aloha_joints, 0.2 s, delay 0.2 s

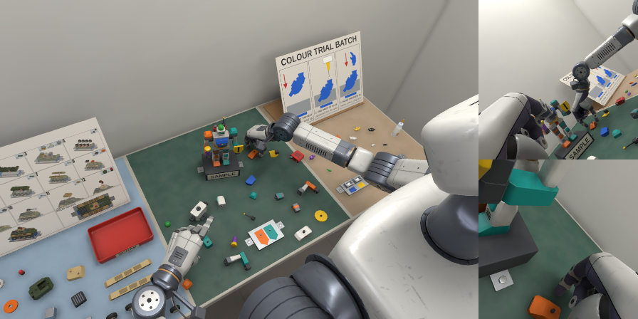R joints 35 17 -39 67 26 -53 13, 659 -136 25, 0 0 -100, 96 28 -1, 26, tips 15 18 124, 15 75 126, 6 44 74, -10 40 66, -22 39 60. L joints -28 32 9 115 113 -48 -86, 382 205 150, 41 -57 -71, -41 58 -71, 72, tips 15 12 123, 15 -106 124, 6 -44 74, -10 -40 66, -21 -39 60. Torso joints 804. Base. Camera 40 340 960, 51 -34 -79, -50 -87 5
[-0.493, 0.558, 0.159, 2.013, 1.977, -0.844, -1.496, 0.75, 0.015, 0.012, 0.123, 0.015, -0.106, 0.124, 0.006, -0.044, 0.074, -0.010, -0.040, 0.066, -0.021, -0.039, 0.060, 0.618, 0.295, -0.682, 1.173, 0.447, -0.918, 0.224, 0.27, 0.015, 0.018, 0.124, 0.015, 0.075, 0.126, 0.006, 0.044, 0.074, -0.010, 0.040, 0.066, -0.022, 0.039, 0.060, 0.804, 0.000, 0.000, 0.000]

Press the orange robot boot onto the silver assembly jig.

[-0.492, 0.558, 0.158, 2.013, 1.976, -0.843, -1.495, 0.75, 0.015, 0.012, 0.123, 0.015, -0.106, 0.124, 0.006, -0.044, 0.074, -0.010, -0.040, 0.067, -0.021, -0.039, 0.060, 0.615, 0.281, -0.686, 1.121, 0.447, -0.872, 0.209, 0.17, 0.015, 0.025, 0.124, 0.015, 0.067, 0.126, 0.006, 0.044, 0.075, -0.010, 0.040, 0.066, -0.021, 0.039, 0.060, 0.804, 0.000, 0.000, 0.000]
